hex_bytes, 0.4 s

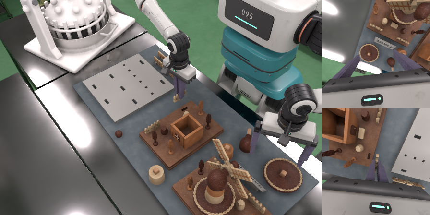R 22 905 823, 0 100 1, -70 0 71, 8. L 300 816 475, 1 100 0, -93 1 36, 128. Base. Camera 997, -5 77 64, 100 6 0

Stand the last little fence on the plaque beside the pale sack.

84F67A8E97FE7FB973F17800800800800800800000800800800
